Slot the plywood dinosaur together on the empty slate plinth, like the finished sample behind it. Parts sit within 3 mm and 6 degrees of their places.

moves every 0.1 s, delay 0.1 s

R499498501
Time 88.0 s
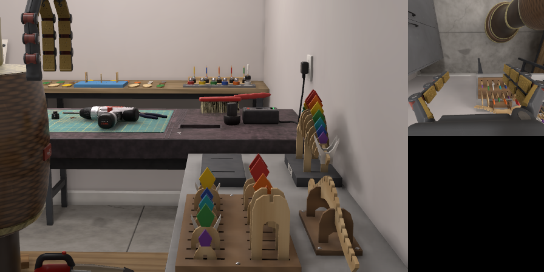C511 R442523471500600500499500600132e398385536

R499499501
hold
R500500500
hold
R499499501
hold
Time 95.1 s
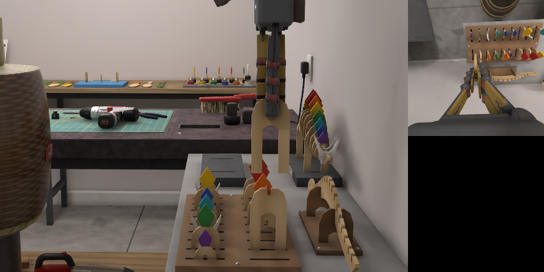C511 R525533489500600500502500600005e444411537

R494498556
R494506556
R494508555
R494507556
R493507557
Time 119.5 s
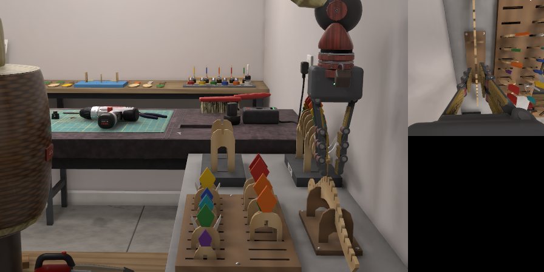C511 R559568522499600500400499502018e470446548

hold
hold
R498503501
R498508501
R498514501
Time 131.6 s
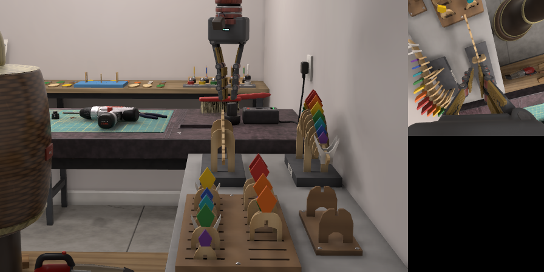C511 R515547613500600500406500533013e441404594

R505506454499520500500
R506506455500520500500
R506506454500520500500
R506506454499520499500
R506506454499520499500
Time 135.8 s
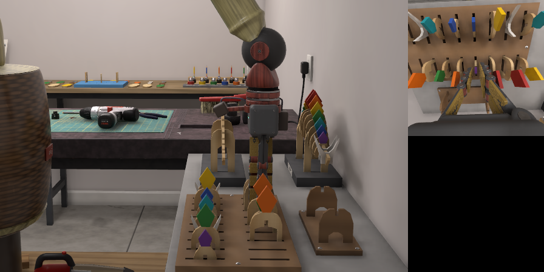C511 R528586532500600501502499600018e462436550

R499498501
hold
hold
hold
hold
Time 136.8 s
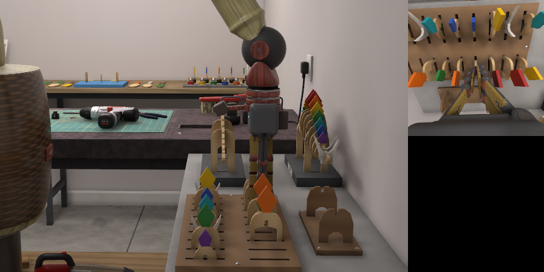C511 R528585532500600501502499600005e462435551

R499449501
R499441502
R498441505500500501500
R497448518
R496457533
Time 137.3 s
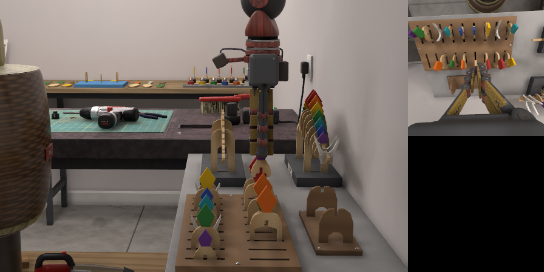C511 R527557533501600500502500600005e451415555

R494472548
R494484556
R492493560
R493494559
R493493558
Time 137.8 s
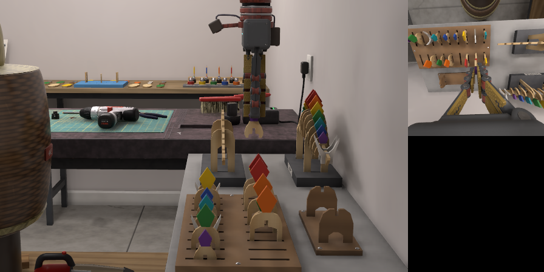C511 R525547559500600499502501600005e446407570

R492494558
R492494558
R492495558
R492494557
R492494557
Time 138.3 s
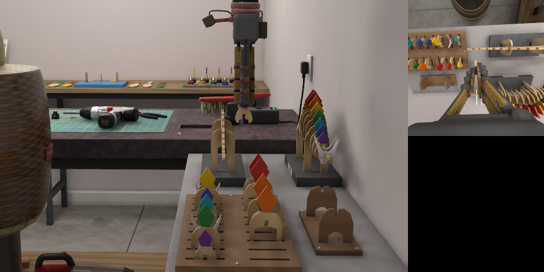C511 R522545587500600499502501600005e443405582

R492494557
R492494557
R493494556
R493493556
R493493557
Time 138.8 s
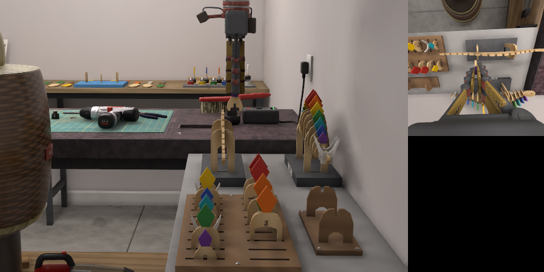C511 R518542620500600499502501600005e441405599

R493494557
R492494556
R492494556
R493494557
R493495556
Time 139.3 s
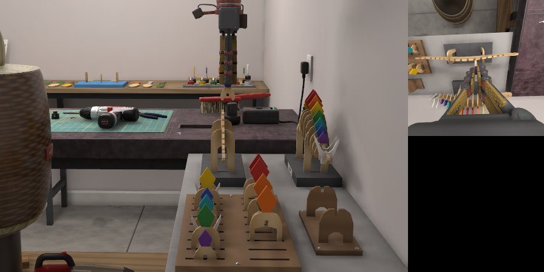C511 R515540650500600499502501600005e439408613

R493505553
R493518547
R495535530
R498544513
R499540501501500500500
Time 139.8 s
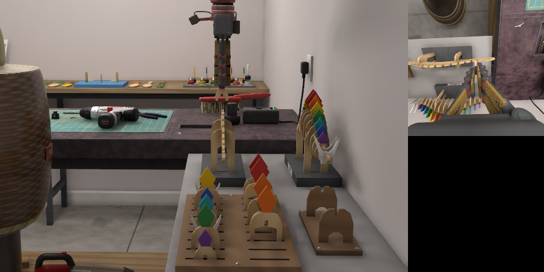C511 R513547673499600499502501600005e441417625

R499527498
R498512497
hold
hold
hold
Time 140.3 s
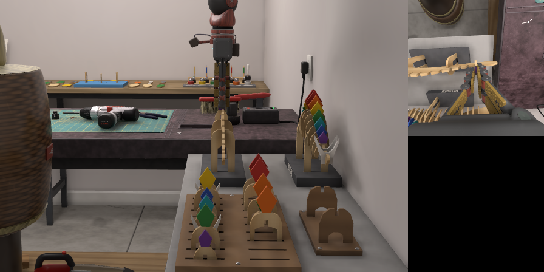C511 R513560673499600500502500600005e445424627

hold
R500499499
hold
hold
R499499499
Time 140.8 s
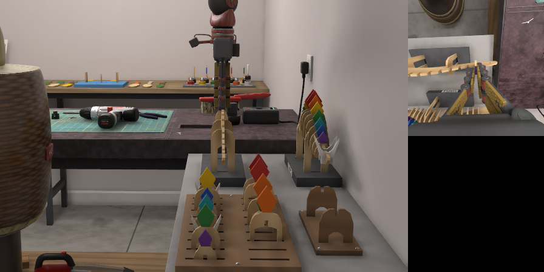C511 R513560673499600500502500600005e445424627

hold
hold
R499499499
hold
R499499499
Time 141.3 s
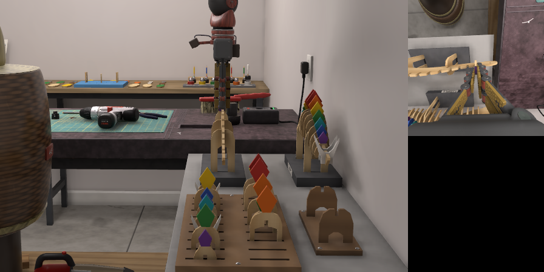C511 R513561674499600500502500600005e445424628

R500500499
R499502499
R499504498
R499504499
R499504499
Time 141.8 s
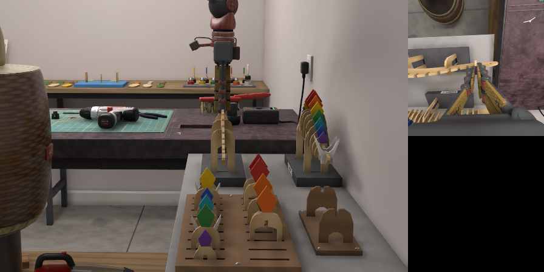C511 R513563673499600500502500600005e446426628

R499504499
R498505498
R499505498
R499503499
Re506502504
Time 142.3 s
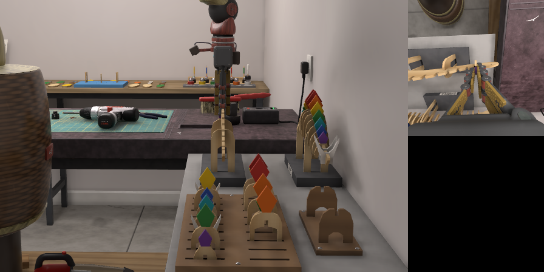C511 R513566673499600500502500600005e446428628

hold
hold
hold
hold
hold
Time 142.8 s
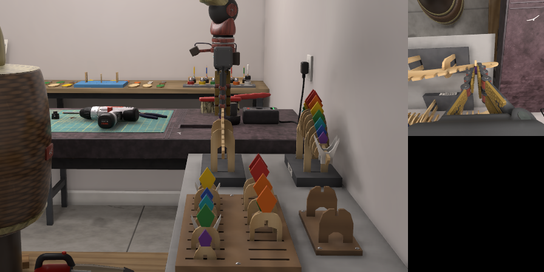C511 R513566674499600500502500600005e447427629

R498498497
R497498496
hold
hold
hold
hold
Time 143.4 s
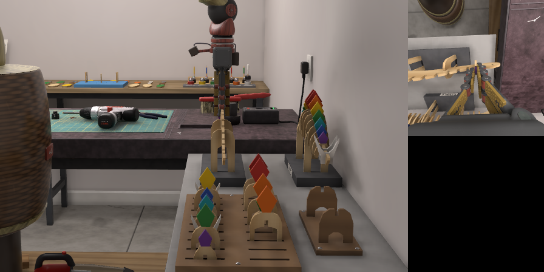C511 R513566673499600500502500600005e447427628

R500501499
R499503499501500499510
R499502499501500500507
hold
R499497499500500500500
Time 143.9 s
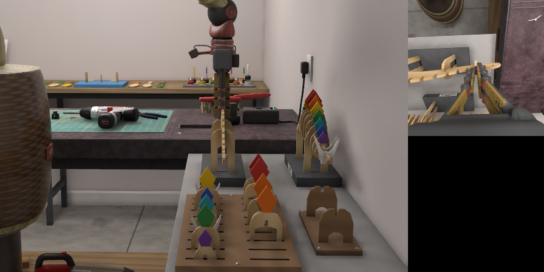C511 R513568673500600500502500600005e447428629

hold
R499498499
hold
hold
hold
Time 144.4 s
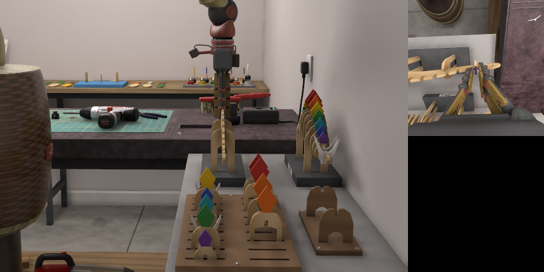C511 R513567673499600500502500600013e447428629

hold
R498488499
R498475498
R499459494
R498453486
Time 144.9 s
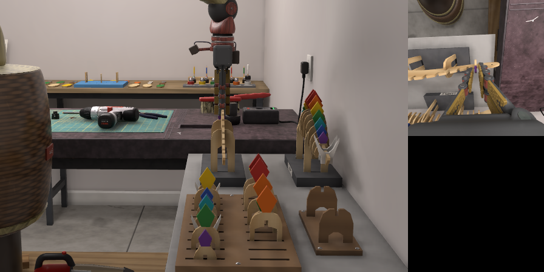C511 R513561673500600500502500600013e445422626

R497457471
R496470455500500500505
R495487445
R495499442
R495505442
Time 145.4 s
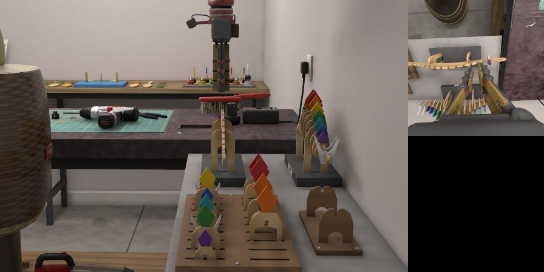C511 R512547656500600501502499600014e440410616

R494506442
R494506442
R493507441
R494506441
R494506441
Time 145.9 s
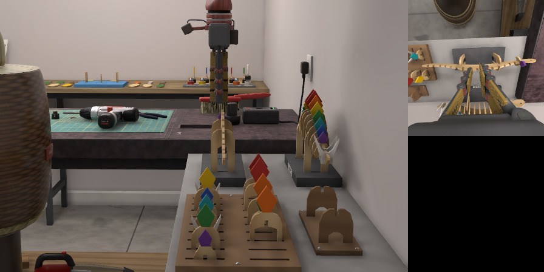C511 R509551624500600501502499600018e440405598

R495506442
R494507441
R495507442
R495506442
R494507442
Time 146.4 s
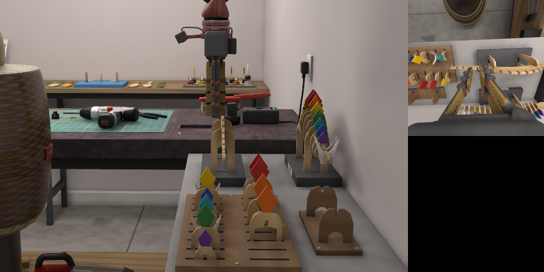C511 R507555597500600501502499600018e440404586

R494506441
R495506441
R495506441
R494507442
R495507442
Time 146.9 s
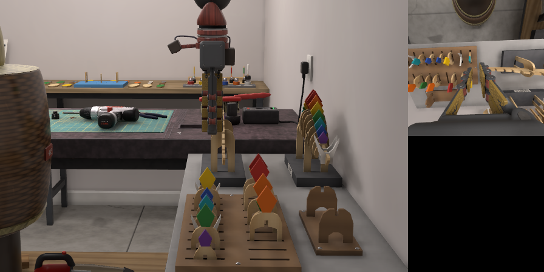C511 R504559567500600502502498600018e441405571

R495508442
R495510444
R496520452
R497530463
R497531479
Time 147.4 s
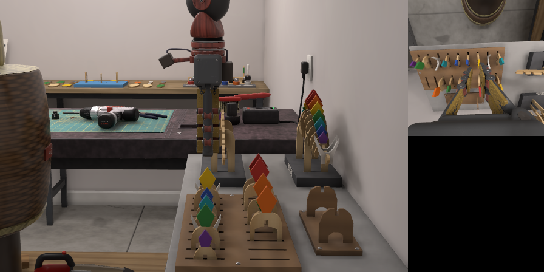C511 R502565538500600502502498600018e443410555

R499524492
R500512499
hold
R499498501
R498498501499500500500
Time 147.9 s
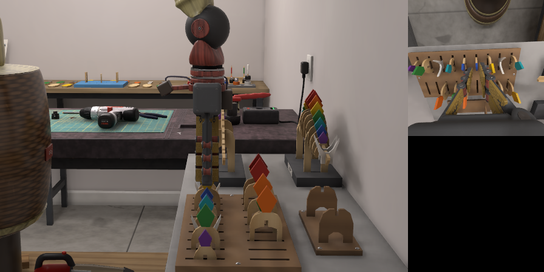C511 R501576532500600501502499600018e448418550

R499499501
hold
R500500501
R499505501
R499511501
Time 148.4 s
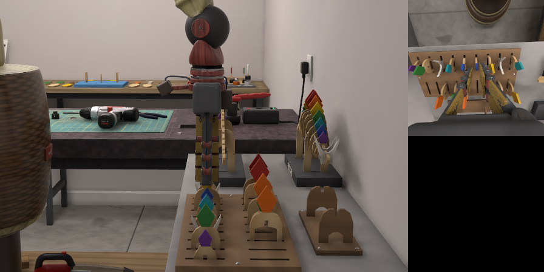C511 R501576532500600500502500600018e448418550

R499516501
R499516500
R498511501
hold
hold
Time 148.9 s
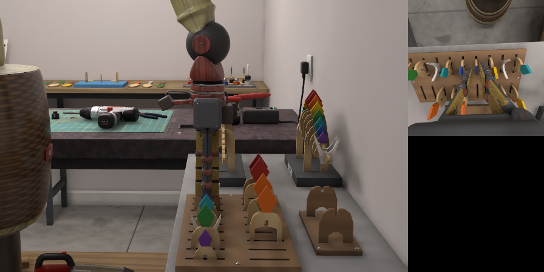C511 R501584532499600500502500600018e451423549

R499497500500500500482
R499498500
hold
hold
hold
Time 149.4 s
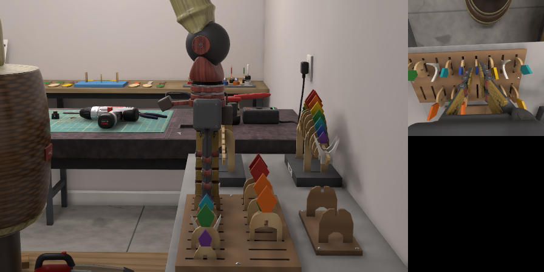C511 R501584532499600500502500600009e451423549

hold
hold
hold
R499496500
R499488500
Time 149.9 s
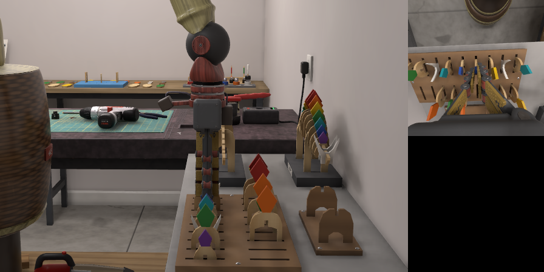C511 R501584532499600501502499600005e451423549

R499476500
R499460501
R498449503
R500445512
R501449524
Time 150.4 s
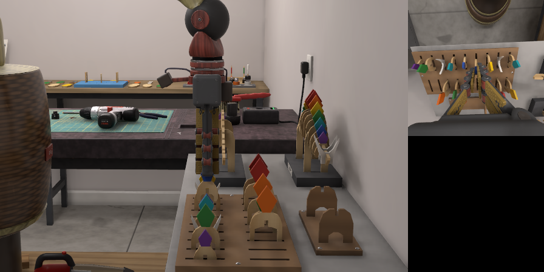C511 R501567533500600500502500600005e442409553

R503461539
R504474551
R504484558
R504487559
R503489559
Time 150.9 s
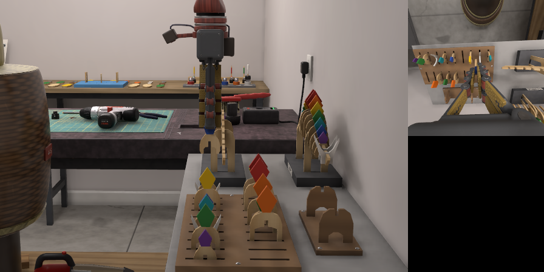C511 R503551555499600499502501600005e437401568

R503488559
R502489559
R503489558
R504489558
R504489558
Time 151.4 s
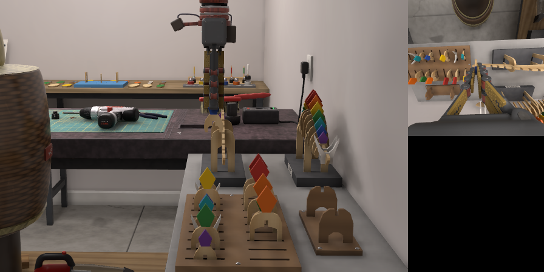C511 R506546585499600499502501600005e435399582

R504488558
R503489557
R503489557
R504488557
R504488558
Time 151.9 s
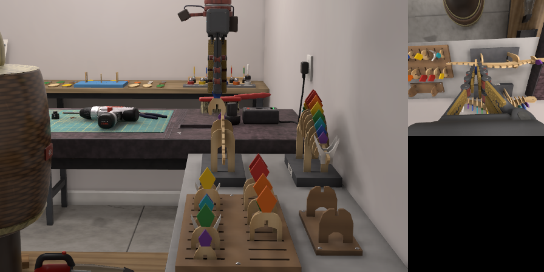C511 R508541615499600499502501600005e434400596

R503489558
R504489557
R504488557
R503489556
R503492555
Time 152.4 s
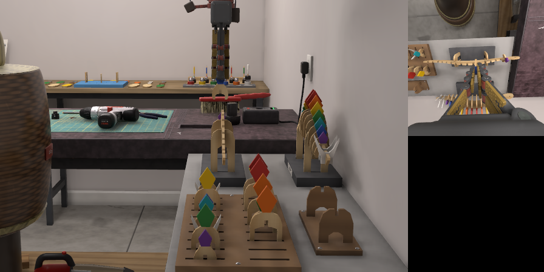C511 R511536646499600499502501600005e435403610

R503506550
R503523542
R501540525
R500547509
R498541499
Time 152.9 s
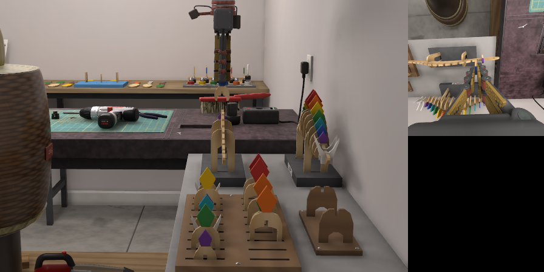C511 R513546667499600499502501600005e442416622

R498527497
R498512497
hold
hold
hold
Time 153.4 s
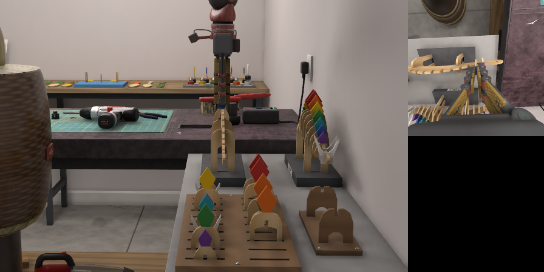C511 R513557667499600500502500600005e444420623

hold
hold
R500498499
Re506501504
hold
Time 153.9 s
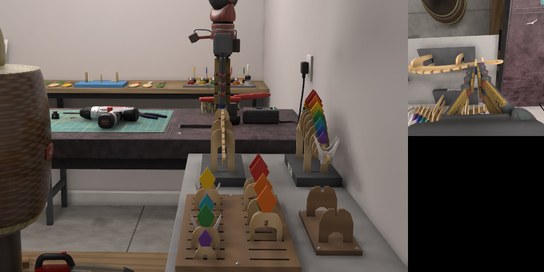C511 R513557667499600500502500600005e444420623

hold
hold
hold
R498500499
R498502499499500500500
R498504499
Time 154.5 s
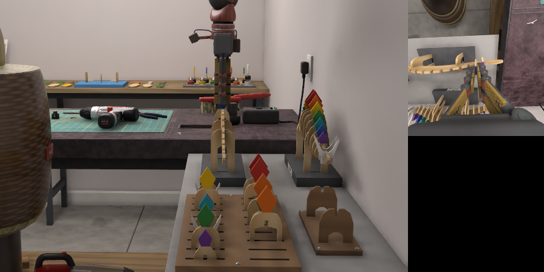C511 R513557667499600500502500600005e444419624

R499504499
R499505499
R499505498
R498504498
R498504498
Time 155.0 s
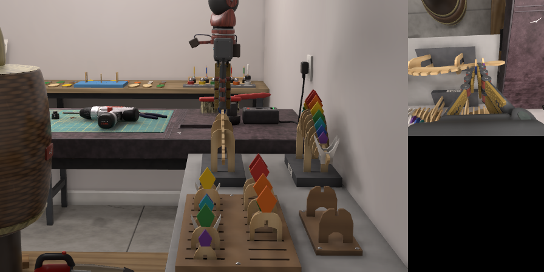C511 R513561667499600499502501600005e446422625

R498504499
R499504499
R499502499
hold
hold
